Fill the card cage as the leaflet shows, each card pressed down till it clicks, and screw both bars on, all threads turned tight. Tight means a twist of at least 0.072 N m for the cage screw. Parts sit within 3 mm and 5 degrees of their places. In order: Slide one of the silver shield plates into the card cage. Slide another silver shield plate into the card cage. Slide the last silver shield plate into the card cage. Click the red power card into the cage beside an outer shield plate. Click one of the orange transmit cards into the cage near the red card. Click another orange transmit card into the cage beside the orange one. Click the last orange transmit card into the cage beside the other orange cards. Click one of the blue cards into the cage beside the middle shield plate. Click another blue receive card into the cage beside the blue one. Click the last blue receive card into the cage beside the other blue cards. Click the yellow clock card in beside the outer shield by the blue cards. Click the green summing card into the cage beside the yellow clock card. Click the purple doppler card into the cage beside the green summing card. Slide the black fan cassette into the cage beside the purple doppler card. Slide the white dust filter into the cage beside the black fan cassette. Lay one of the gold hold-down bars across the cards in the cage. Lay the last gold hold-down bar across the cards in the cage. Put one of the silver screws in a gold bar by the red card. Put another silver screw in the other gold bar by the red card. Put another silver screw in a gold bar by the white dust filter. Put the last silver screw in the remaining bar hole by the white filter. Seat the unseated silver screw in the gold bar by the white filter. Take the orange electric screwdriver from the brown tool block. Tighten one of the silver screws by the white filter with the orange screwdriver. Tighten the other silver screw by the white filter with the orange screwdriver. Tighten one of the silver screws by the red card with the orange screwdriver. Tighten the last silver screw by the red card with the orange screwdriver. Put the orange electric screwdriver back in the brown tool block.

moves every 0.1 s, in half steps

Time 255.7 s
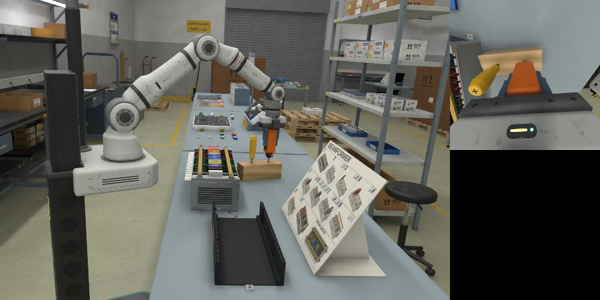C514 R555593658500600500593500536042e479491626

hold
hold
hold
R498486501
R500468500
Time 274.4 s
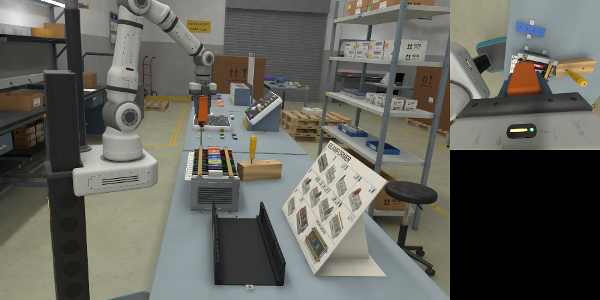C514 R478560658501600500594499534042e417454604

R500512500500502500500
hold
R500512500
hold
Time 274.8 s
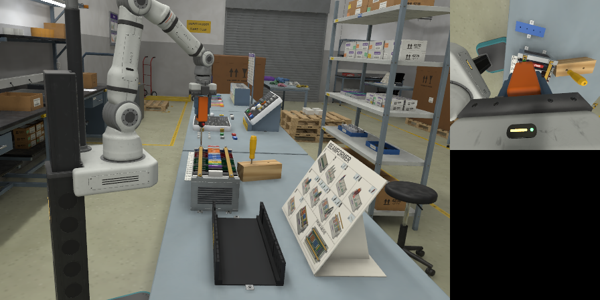C514 R478560658501600500594499533042e417454604

R500512500
R500514500
hold
hold
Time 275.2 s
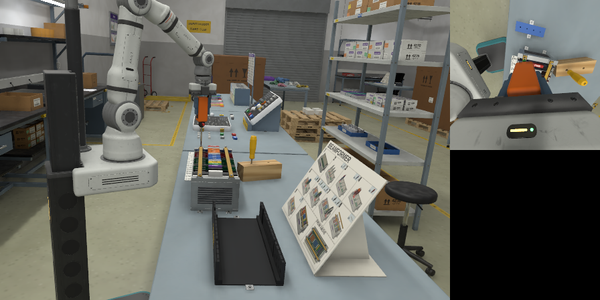C514 R478560658501600500594499533042e417454605

hold
hold
R500512500500502500500
R500514500
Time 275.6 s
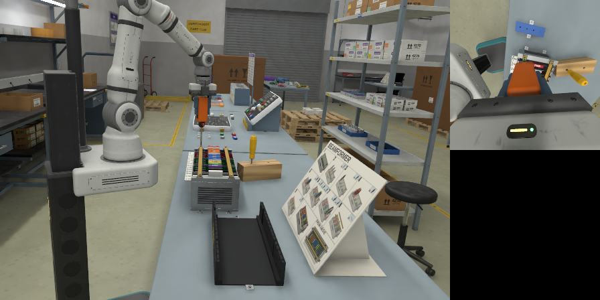C514 R478560658501600500595499533042e417454605

hold
hold
hold
hold
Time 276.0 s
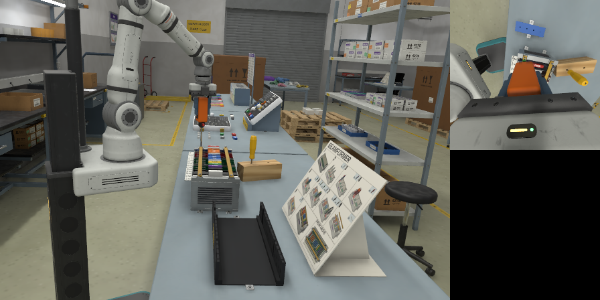C514 R478560658501600500595499533042e417454605

hold
R500514500
hold
R500514500501502502500
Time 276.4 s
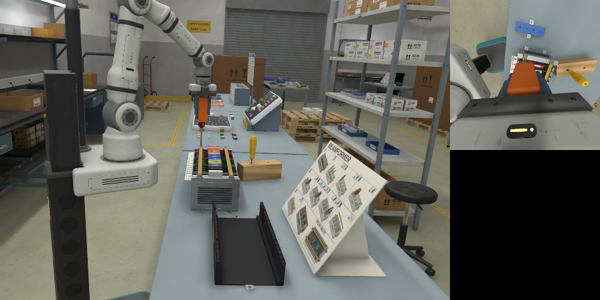C514 R478561658501600500594499533041e418454605

hold
R500512500
hold
R500514500
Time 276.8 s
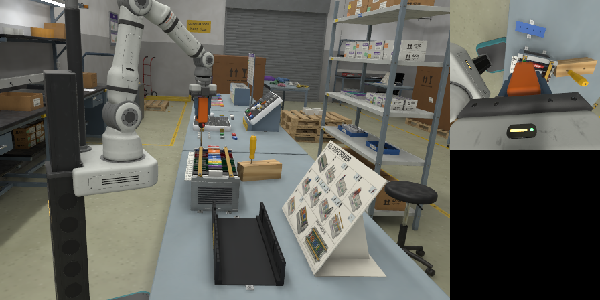C514 R478561658501600500594499533042e418454605

R502498501500500500500
hold
hold
R500498500
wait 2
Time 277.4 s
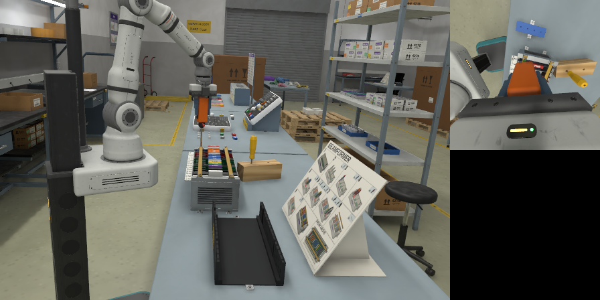C514 R478561658500600500594500535042e418454605

R500486500
R502474499502506499500
R517454502
R536436503
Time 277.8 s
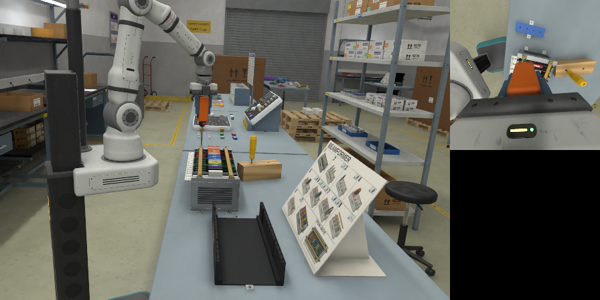C514 R480557658500600501594499533042e417454604

R562454500
R587480502498498501500
R596500502
R585514501
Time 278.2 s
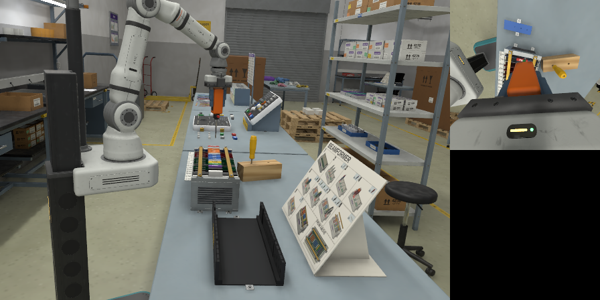C514 R497551658500600500594500533042e426456609

R560518499
R535514499
R516506498
R506500498
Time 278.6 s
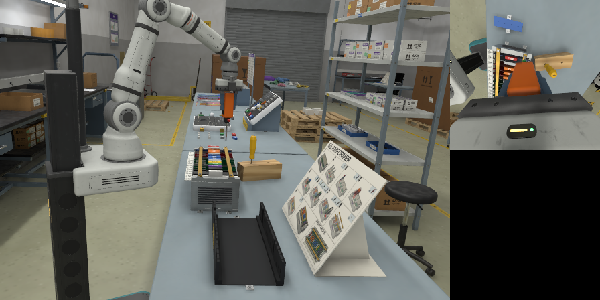C514 R506555658500600500594500533042e433458612

hold
R498500501500498500500
R498498501
hold
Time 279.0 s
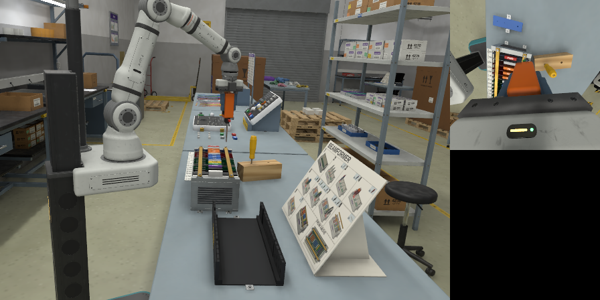C514 R506555658500600500594500534042e434458612

hold
hold
R498502501
R496506501
R496510501
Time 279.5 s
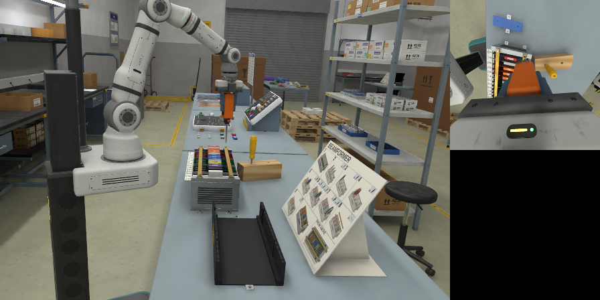C514 R506556658500600500594500534042e434458613

R498510501
R500512500
R500512500
R500512500
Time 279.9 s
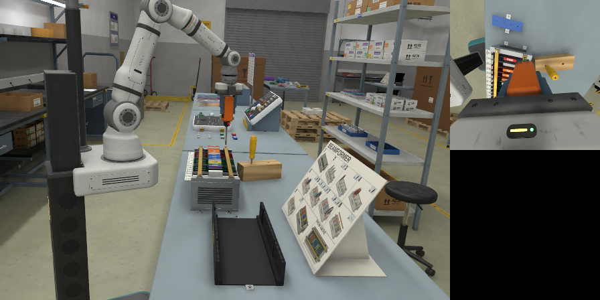C514 R506559658500600500594500534042e435459613

R499510498
R499510498
R500514500
hold
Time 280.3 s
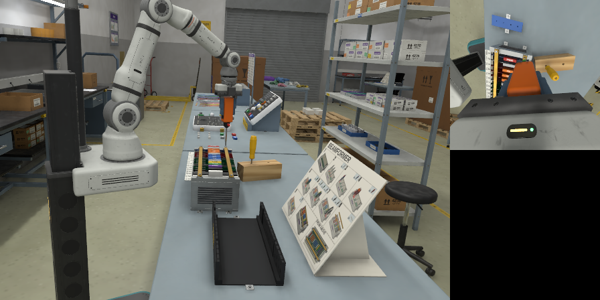C514 R506560658501600500594499534042e435459614

R500514500
R500514500500502500500
hold
hold
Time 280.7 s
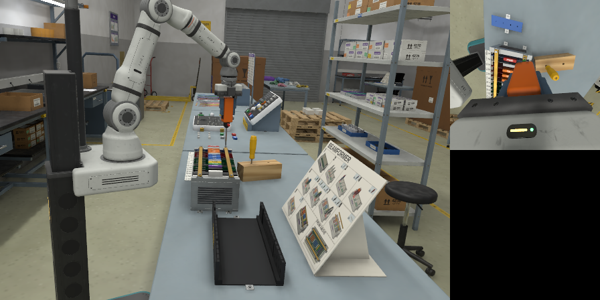C514 R506560658501600501594499533042e435459613

hold
hold
R500514500
hold
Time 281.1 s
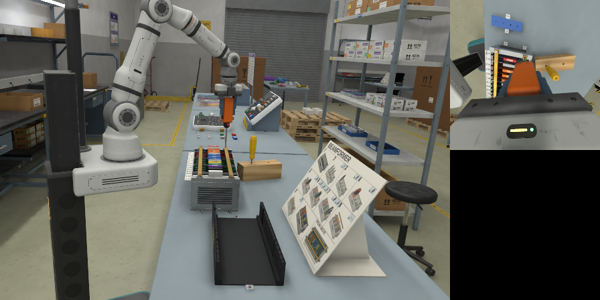C514 R506560658501600500594499533042e435459614

hold
hold
R500514500
hold
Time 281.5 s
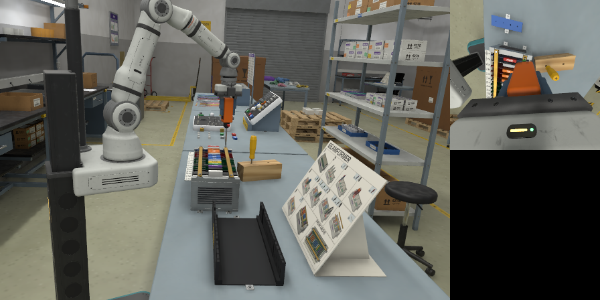C514 R505560658501600501594499533042e435459614

R500514500501502502500
hold
hold
hold
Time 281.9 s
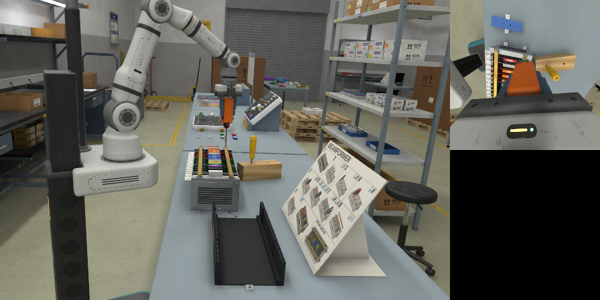C514 R506560658501600501595499532042e435459614

R501514502
hold
R500514500
R500514500500502500500
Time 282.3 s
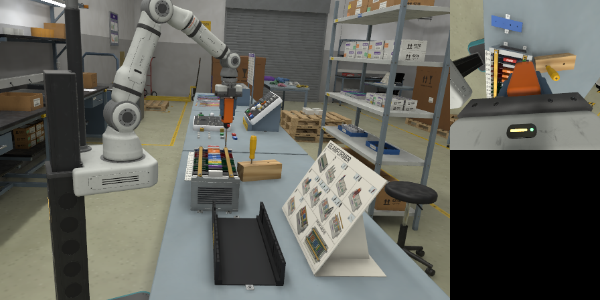C514 R506561658500600501595499532042e436459614

hold
hold
hold
R500514500
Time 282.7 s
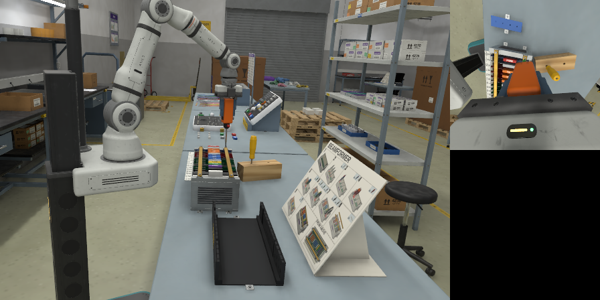C514 R506561658500600501595499532042e436459614

hold
R500514500
hold
hold
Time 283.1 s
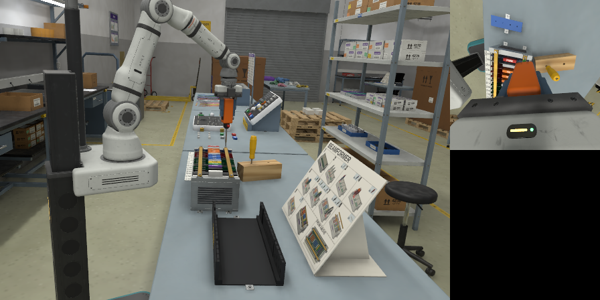C514 R506561658501600501595499533042e436459614

hold
R502498501500500500500
hold
hold
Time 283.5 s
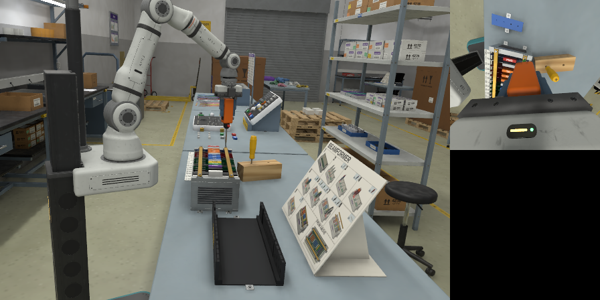C514 R506561658500600500594499535042e435459614

hold
hold
R500486500
R504472501
R526460506
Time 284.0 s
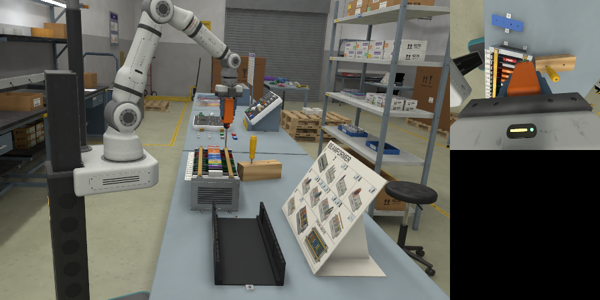C514 R506561659500600500594500535042e435459614

R552452511
R578474513
R597502516
R605516516
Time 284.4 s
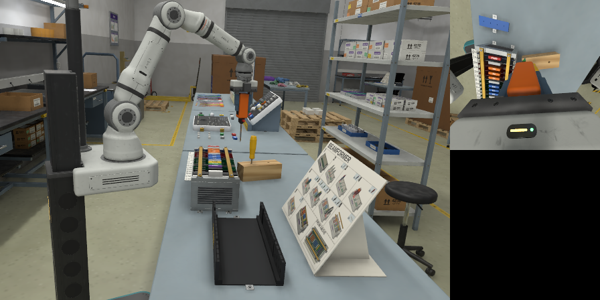C514 R525556662500600500594500533042e446464618

R602522511500498500500
R598532502
R595544492
R584552482
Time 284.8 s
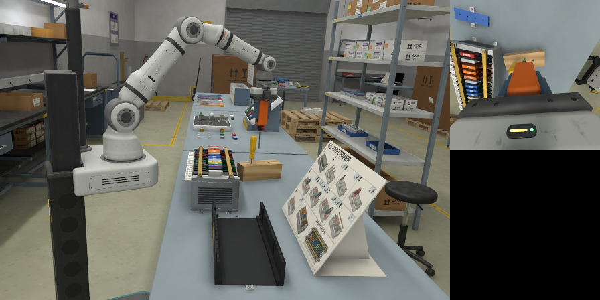C514 R544562662500600500594500534042e463475623

R568552476
R546540478
R527524485
R513510493
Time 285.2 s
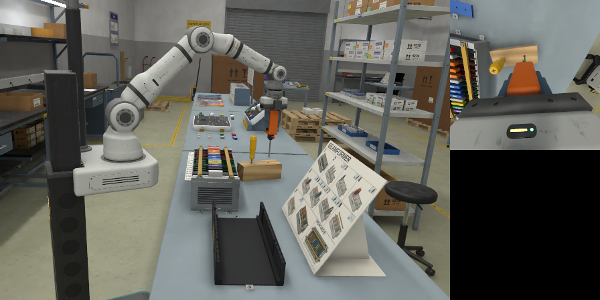C514 R555572658500600500594500534042e473483623

hold
R500498500
hold
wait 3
R496508501500498500500
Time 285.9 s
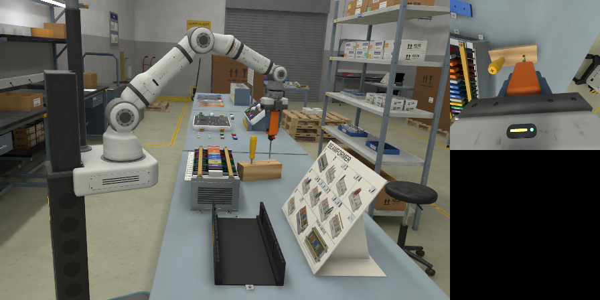C514 R556572658500600500594500534042e474484623

R495518503
R495524503
R496524501
R500524500
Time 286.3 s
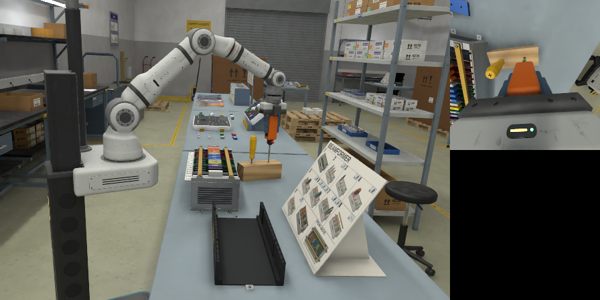C514 R555578658500600500594500534042e474485624

R500528500
R500540500
R500560500
R502576499499500502500
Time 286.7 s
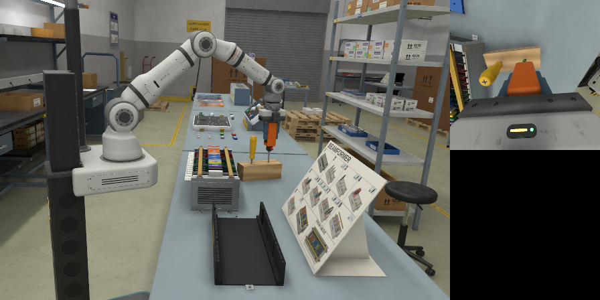C514 R555588658500600500594500535042e477488625

R502544501
R498516499
R498512499
hold
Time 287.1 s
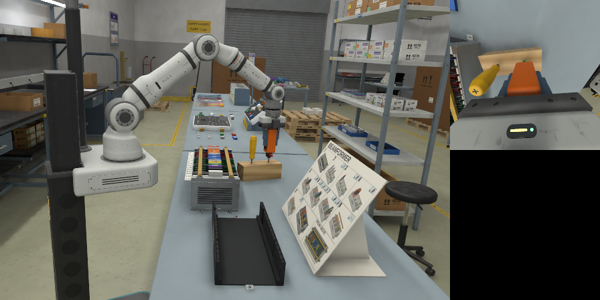C514 R555593658500600500594500535042e479490626

hold
hold
R500502500500500500524
hold
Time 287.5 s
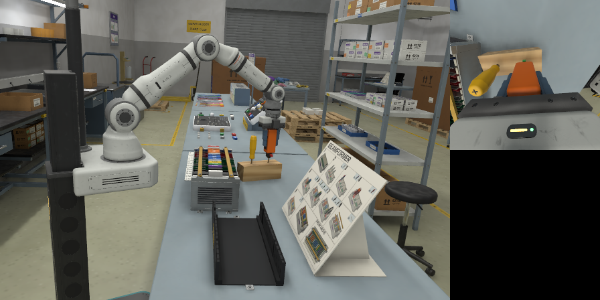C514 R555593658500600500594500535049e479491626

hold
hold
hold
hold
R499498498
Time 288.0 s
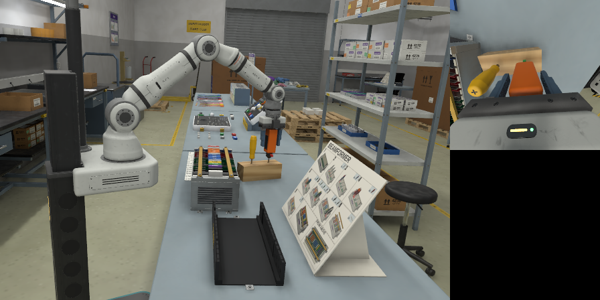C514 R555593658500600500594500535066e479491626

R499486498
R500470500
R498450501
R498432501
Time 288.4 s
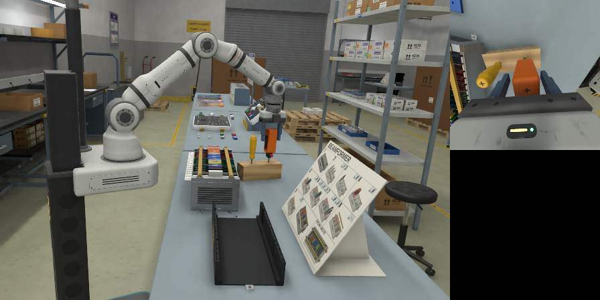C514 R555585658500600500594500535066e477488625

R500424500
R498424499
R477430490
R454434481
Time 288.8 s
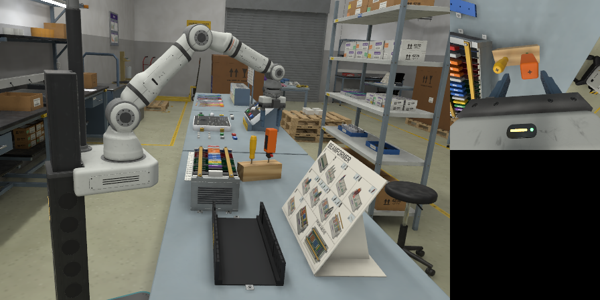C514 R552569657500600500594500535066e471482623

R438438475
R437446473
R451462480
R469478485
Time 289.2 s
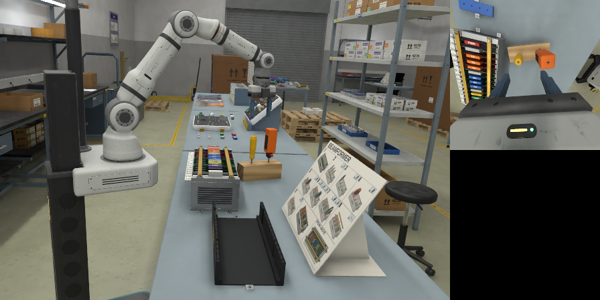C514 R540559652500600500594500535066e459471617

R486490493
hold
hold
hold
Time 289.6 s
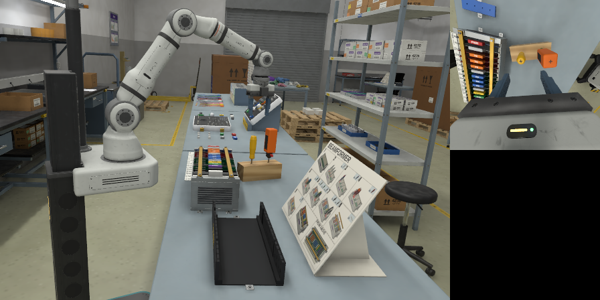C514 R539558651500600500594500535066e457469617

hold
hold
hold
hold
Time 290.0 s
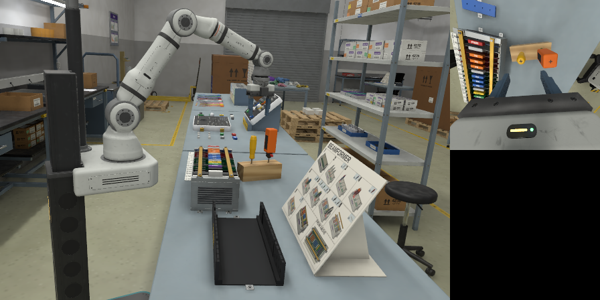C514 R539558651500600500594500535066e457470617

done
